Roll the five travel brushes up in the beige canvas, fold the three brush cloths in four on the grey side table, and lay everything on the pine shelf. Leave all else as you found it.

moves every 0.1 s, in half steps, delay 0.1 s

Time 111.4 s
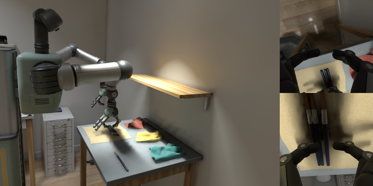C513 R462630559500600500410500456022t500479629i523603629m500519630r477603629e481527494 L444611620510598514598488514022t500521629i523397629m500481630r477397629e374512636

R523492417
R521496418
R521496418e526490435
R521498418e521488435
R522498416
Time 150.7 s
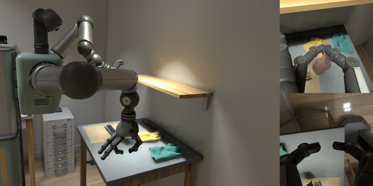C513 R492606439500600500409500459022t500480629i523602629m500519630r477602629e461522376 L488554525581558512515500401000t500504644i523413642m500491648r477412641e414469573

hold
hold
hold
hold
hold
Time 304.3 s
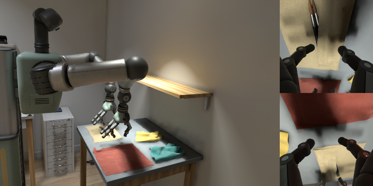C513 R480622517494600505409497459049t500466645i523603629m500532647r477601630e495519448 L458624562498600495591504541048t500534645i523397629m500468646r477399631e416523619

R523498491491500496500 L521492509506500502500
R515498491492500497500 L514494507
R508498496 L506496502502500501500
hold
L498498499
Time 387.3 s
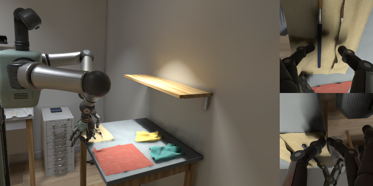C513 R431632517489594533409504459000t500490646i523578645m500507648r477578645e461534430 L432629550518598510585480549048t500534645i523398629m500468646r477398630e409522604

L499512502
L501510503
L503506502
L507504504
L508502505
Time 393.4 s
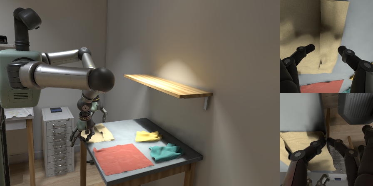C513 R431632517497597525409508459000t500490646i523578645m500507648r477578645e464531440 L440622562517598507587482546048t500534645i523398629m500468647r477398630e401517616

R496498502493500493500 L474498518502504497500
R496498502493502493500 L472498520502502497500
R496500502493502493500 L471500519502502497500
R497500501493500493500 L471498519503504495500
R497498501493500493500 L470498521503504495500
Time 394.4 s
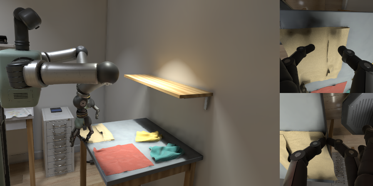C513 R430632517509599512410513459000t500490646i523578645m500507648r477578645e466528460 L426622572524596510588474540048t500534645i523398629m500468647r477398630e393515625

L492498502
L497498501
hold
hold
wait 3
L499500497
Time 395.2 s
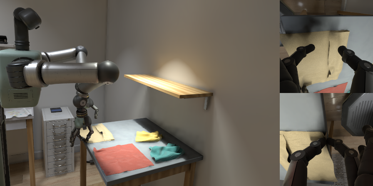C513 R430632517510599510410514459000t500490646i523578645m500507648r477578645e466527462 L425622573525596511588473539048t500534645i523398629m500468647r477398630e392515626

hold
hold
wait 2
R502500501 B498500500
R507500504 B496500500
R509498504 B493500500
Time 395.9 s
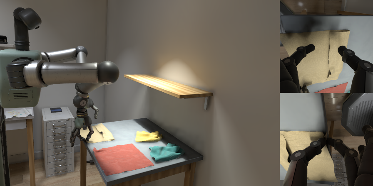C513 R431632517510599510410513459000t500490646i523578645m500507648r477578645e466527462 L425623573525596511588473539048t500534645i523398629m500468647r477398630e392515626

R511498505 B491500500
R517498507 B489500500
R522498510 B488500500
R524498511 B487500500
R524500511 B486500500
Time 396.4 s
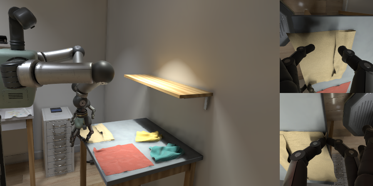C513 R431632517510599510410514459000t500490646i523578645m500507648r477578645e461527458 L419622571525596511588473539048t500534645i523398629m500468647r477398630e388515624

R524500511e499494497 B485500500
R526498512 B484500500
R526498512 B485500500
R525498509 B486500500
R522500510 B487500500
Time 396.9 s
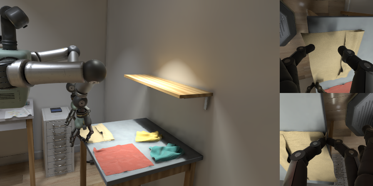C513 R430632517510599510410514459000t500490646i523578645m500507648r477578645e453526454 L412622567525596511588473539048t500534645i523398629m500468647r477398630e380515620

R521500509 B488500500
R514500507 B490500500
R511498505 B492500500
R507498504 B495500500
R503498502 B497500500
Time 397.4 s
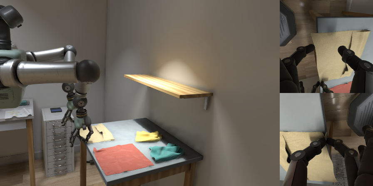C513 R430632517510599511410514459000t500490646i523578645m500507648r477578645e448526451 L407622565525596511588473539048t500534645i523398629m500468647r477398630e375515618

hold
hold
hold
hold
L495502497502500497500t500497500m500503500
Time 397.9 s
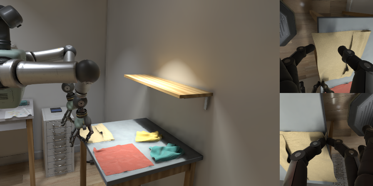C513 R430632517510599511410514459000t500490646i523578645m500507648r477578645e447526451 L407622565525596511588473539048t500534645i523398629m500468647r477398630e374515618

L492506497502500494500t500493500m500507500
L491512496503500492500t500490500m500510500
L489514495504500491500t500495500m500504500
L488514492505500489500t500495499i500502502m500506499r500501500
L487514494505500489500t500499500i500499500m500501500r500499499
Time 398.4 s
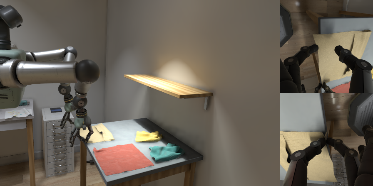C513 R430632517510599511410514459000t500490646i523578645m500507648r477578645e447526450 L405625564531594514586466539033t500526645i523398629m500476647r477398630e376518616

L487514494505500492500t500495500m500504500
L489514495504500491500t500498500i500500499m500502500
L487514494505500489500t500494499i500503502m500508498r500500499
L487514494505500489500t500498500i500499499m500502500r500498498
L488514492504500491500m500502500e527510463
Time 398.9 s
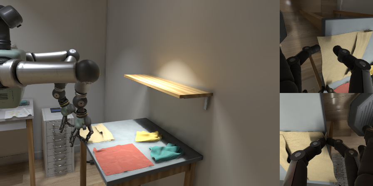C513 R430632517510599511410514459000t500490646i523578645m500507648r477578645e447526451 L402629563540590518582456537023t500522645i523402633m500481646r477401632e382522610

L489516495504500491500t500495499i500498498m500506499r500498498e529504457
L493520496504500491500t500499500i500496496m500499500r500497497e529504452
L497526498504500491500m500498501r500496496e524514460
L502522501504500493500i500497498r500496496e514524478
L502516504e505520496
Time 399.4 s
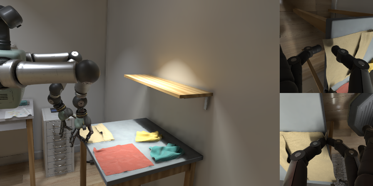C513 R430632517510599511410514459000t500490646i523578645m500507648r477578645e447526451 L401635562547586521578448535020t500520644i523401633m500482646r477402633e390525598

L504510505501500498500i500496496e498508506
L507504504i500497497e494502513
Li500498498
L500498500r500496496
hold
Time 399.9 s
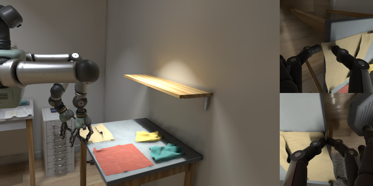C513 R430632517510599511410514459000t500490646i523578645m500507648r477578645e447526451 L403637563548585522577447535022t500520644i523398629m500481647r477402634e390527598

hold
L500500500t500499501m500502500r500495495
L502500501t500496501m500505500
L502496501t500496500
L500492500499500502500t500495500m500506500
L498492499t500494500m500506500
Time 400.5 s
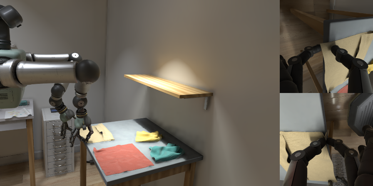C513 R430632517510599511410514459000t500490646i523578645m500507648r477578645e447526451 L404637564548585522577447535016t500518645i523398629m500484647r477402633e390527598

L498492499499500502500m500506500
L500490500498500503500t500495500m500506500
L500490500t500494500m500506500
Lt500494500m500506500
Lt500494500m500506500
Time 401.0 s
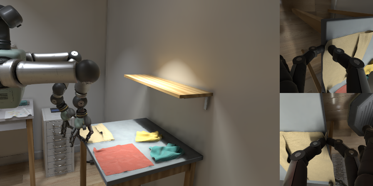C513 R430632517510599511410514459000t500490646i523578645m500507648r477578645e447526451 L404635564546586521579449536002t500511645i523398629m500492647r477402633e388524601

Lt500494499m500507499
Lt500493499
Lt500492496i500500501m500512494r500496496
Lt500482491i500505504m500527485r500498498
Lt500473484i500506505m500539473r500501501
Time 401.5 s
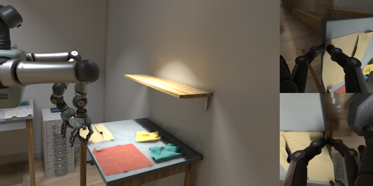C513 R430632517510599511410514459000t500490646i523578645m500507648r477578645e447526451 L404635564546586521579449536000t500509646i523397629m500493649r477402633e388524601

Lt500471483i500508507m500542470r500504503
Li500506504r500505504
Li500504503r500505504
Lr500505504
Li500505503
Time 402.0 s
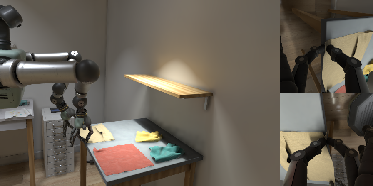C513 R430632517510599511410514459000t500490646i523578645m500507648r477578645e447526451 L404635564546586521579449536000t500509646i523408638m500493648r477408638e388524601

Li500503502
R502496501498500499500 L497494501499500504500
R505494503497500498500 L499488502498500506500i500502501
R507490507495502497500 L502480504497500508500
R510488507492502497500 L504476505495500511500
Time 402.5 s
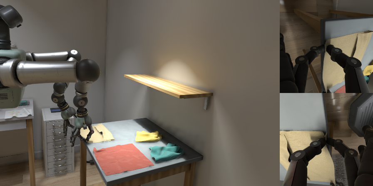C513 R431631518511599509410514459000t500490646i523578645m500507648r477578645e447526452 L404633564543588520580452536000t500509646i523413641m500493648r477413641e387522603

R510484507 L506472506495500511500i500503501
R510480507 L507470504495500511500i500503502
R509476504499500497500 L508470503495502508500i500503502
R511474502 L512468503495502508500i500504502
R508472505500500500500 L513468506496500509500i500501500
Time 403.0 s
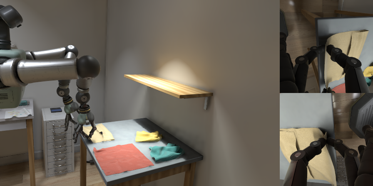C513 R434627519513599506410514459000t500490646i523578645m500507648r477578645e447522455 L406626565535593515585462537000t500509646i523417643m500493648r477413641e379515612

R511470505 L516468505496498509500
R512470503 L514470507496500509500i500501500e479474510
R513472506 L517470507496500509500i500503501
R514474507 L516472508496500509500
R516476508 L518474509495500508500i500503501
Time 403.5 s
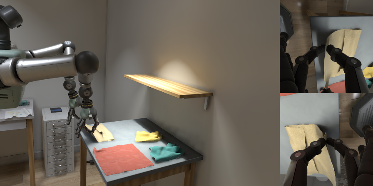C513 R438619521513599506410514459000t500490646i523578645m500507648r477578645e446518453 L411618567526596512588471539000t500508646i523420644m500493648r477413641e373508615

R516478508 L519476510496500507500
R518478509 L522476510497500508500
R519478508 L522476510497500508500
R519480508 L524478511497500508500
R521484509 L524480511497500508500
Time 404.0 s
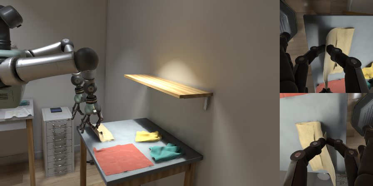C513 R443613523513599506410514459000t500490646i523578645m500507648r477578645e445515453 L417612570519598508590480540000t500508646i523422645m500493648r477413641e369505618

R522484510499500502500 L525482509497500508500
R522484510e497488508 L527484510497500508500
R522486510498500503500 L527484513497500508500
R524488511498500503500 L527486513496500507500
R524490511499500504500 L527488513497500505500
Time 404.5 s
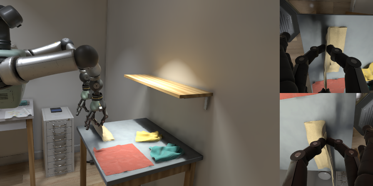C513 R450610526511599504409511459000t500490646i523578645m500507648r477578645e445512455 L424607573511599505591488540000t500508646i523422645m500493648r477413641e370504617

R524492511499500504500 L526494512498500506500
R526496512497500505500 L528496511497500508500
R525500509497500505500 L530498513498500506500
R526500512498500506500 L529500514498500506500
R527500510498500506500 L527502513497500505500
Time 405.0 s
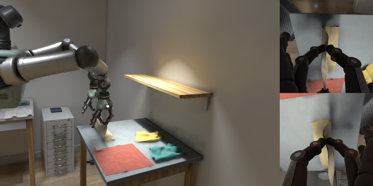C513 R457609530506600502409506459000t500491646i523578645m500507648r477578645e444512459 L432606577505600503591495540000t500508646i523422645m500493648r477413641e373504614

R525500509497500505500 L527502513497500505500e520506480
R524502511497500505500 L527502513498500506500
R524502511497502505500 L527502513498500506500
R524504511498500506500 L526506512497500505500
R522508510498500506500 L526508512498500503500
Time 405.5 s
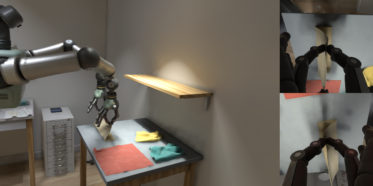C513 R464609533500600500409500459000t500491646i523578645m500507648r477578645e444514465 L440608580499600500592501540000t500508646i523422645m500493648r477413641e378506609

R522512510497500505500 L524512511499500504500t500472483
R521512509498500503500 L524514511499500504500
R519512508498500503500 L522514510498500503500
R514512507 L517514507498500503500
R511510505499500502500 L513512506
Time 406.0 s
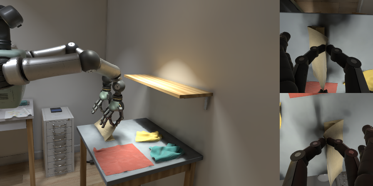C513 R471613536495600497409494459000t500491645i523578645m500507648r477578645e443517474 L447612583494600498591506540000t500508646i523422645m500493648r477413641e383510604

R508506503 L508508505
hold
R497500501500500500500 L498500499
hold
hold
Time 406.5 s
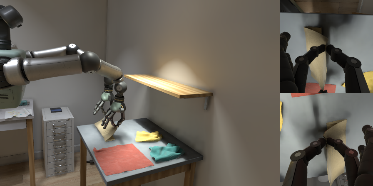C513 R472615537494600497409493459000t500491645i523578645m500507648r477578645e442519477 L449613584494600497591507540000t500508646i523422645m500493648r477413641e385512602

L498498499499500502500
hold
R501500498 L500500500
R503504499499500502500 L502504501
R506508502 L507510504499498502500
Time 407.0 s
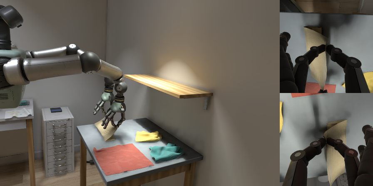C513 R473615537494600497409493459000t500491645i523578645m500507648r477578645e442519477 L450614584493600497591508540000t500508646i523422645m500493648r477413641e385513601

R508512503499500504500 L510514507499498504500
R509514504499500504500 L510516507499500504500
R509516504498500503500 L511518505498500503500
R508516503498500503500t500527484 L510518507
R507516504498500503500 L508516505499500502500
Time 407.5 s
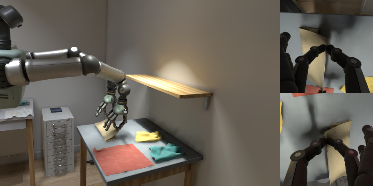C513 R475619538490599496409489459000t500491645i523578645m500507648r477578645e441523483 L453618586490599496591511541000t500508646i523422645m500493648r477413641e389517597

R508516503498500503500 L507518507499500504500
R508516503 L508518505499500504500e522542462
R509516501498500503500 L508520505499500504500
R508518503499500504500 L508520503498500503500
R505518503499500504500 L505520503498500503500
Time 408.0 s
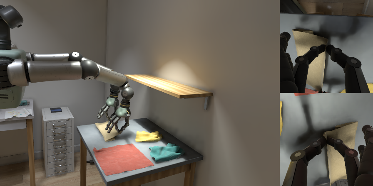C513 R479624539486599494410485459000t500491645i523578645m500507648r477578645e437529492 L456624588486599494590515541000t500508646i523422645m500493648r477413641e393525590

R504518501 L502520504
R500518500499500502500 L502520501499500502500
R497518498499500502500 L498520499501500503500
R495516497499500502500 L497518498501500503500
R493516496 L495518497499500502500
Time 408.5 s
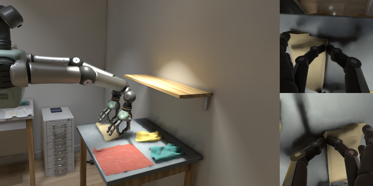C513 R480629540483598493410482460000t500491645i523578645m500507648r477578645e432538500 L458630589483598493590519540000t500508646i523422645m500493648r477413641e396533583

R493514496 L494512498
R493510496500500500500 L492510497
R493504496 L494506498500500500500
hold
L494498498
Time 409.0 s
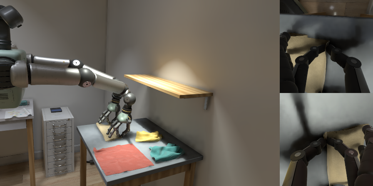C513 R480632540482598492410481460000t500491645i523578645m500507648r477578645e431541502 L458633588482598492589520540000t500508646i523422645m500493648r477413641e397536581

hold
R495498497
hold
hold
L491498499
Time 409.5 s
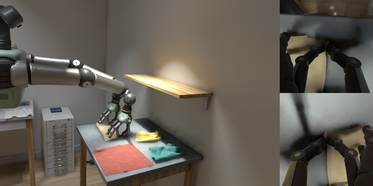C513 R480633540482598492410481460000t500491645i523578645m500507648r477578645e431541502 L457633588482598492589519540000t500508646i523422645m500493648r477413641e397536581

hold
hold
L494498498
R498498496501500498500
R501498498502500494500
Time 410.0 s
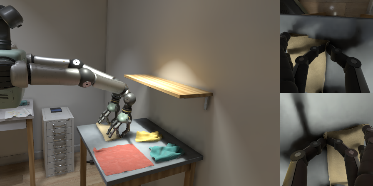C513 R480633540483598492410481460000t500491645i523578645m500507648r477578645e431541502 L457633588482598492589519540000t500508646i523422645m500493648r477413641e397536582

R501498498503500492500
R502498497503500492500
R502496497503500492500
R501496498502500494500
R499496497502500497500
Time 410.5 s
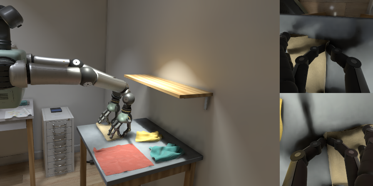C513 R482632541489599495409488459000t500491645i523578645m500507648r477578645e434538498 L457633588482598492589519540000t500508646i523422645m500493648r477413641e397536582

hold
hold
hold
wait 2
R493498496
R492498495
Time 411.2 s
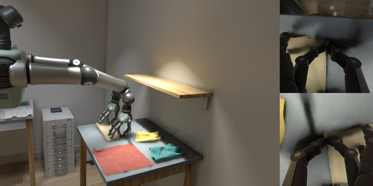C513 R483632541490599495409489459000t500491645i523578645m500507648r477578645e435538496 L457633588482598492589519540000t500508646i523422645m500493648r477413641e397536582

R492498495
hold
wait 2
Rt500521488i500505498m500467478r500505498 Lt500478487i500495498m500534477r500496497
Rt500506495i500514492m500487491r500512494 Lt500494495i500487493m500513491
Rt500492499i500517490m500507498r500518489 Lt500508498i500481489m500493497r500489492
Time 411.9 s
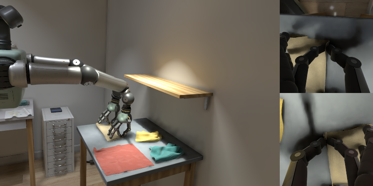C513 R482632541490599495409489459000t500491645i523580645m500507648r477580644e435537495 L457633588482598492589519540000t500508646i523420644m500493648r477412641e397536582

Rt500489500i500518487m500511499r500517489 Lt500512499m500489498
Rt500488501i500513491m500513500r500513491 Lt500513500i500487491m500487499
Rt500492501i500509493m500509501 Lt500509501i500491493m500491501r500496497
Rt500497500i500505496m500503500r500506496 Lt500503501m500497501r500496496
Lr500496496
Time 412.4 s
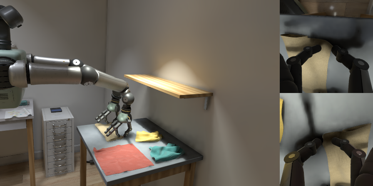C513 R482632541490599495409489459021t500480645i523602630m500519647r477600632e435537495 L457633588482598492589519540021t500520645i523399631m500481646r477402634e397536582

Rt500501500i500502498
Lr500493494
hold
Rr500502498
Lr500498498
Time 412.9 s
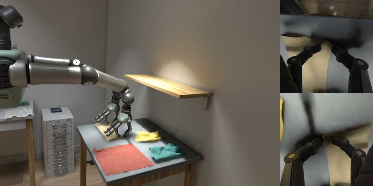C513 R482632541490599495409489459021t500480645i523601631m500519646r477601631e435537495 L457633588482598492589519540020t500520645i523397629m500482647r477398630e397536582

hold
hold
R495488497501502498500t500497500m500502500 L493488500501500498500t500502500m500498500
R496476495502502497500t500495500m500504500 L494476498503500495500t500505500m500495500
R496464495502500494500 L494464498504500491500
R493458496502500494500m500503500 L492460497504500491500
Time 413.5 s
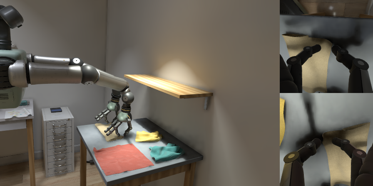C513 R482630541491600496409490460024t500479645i523601631m500520646r477601631e437535493 L457631588484598493590518540023t500521645i523397629m500480647r477397629e396533585

R492462495502500497500 L491462499504500491500
R492468490502500497500 L491466496503500492500
R489472483501500496500 L489470495503500492500
R485472478501500496500 L486472493503500492500
R483472472502500497500 L481472490503500492500
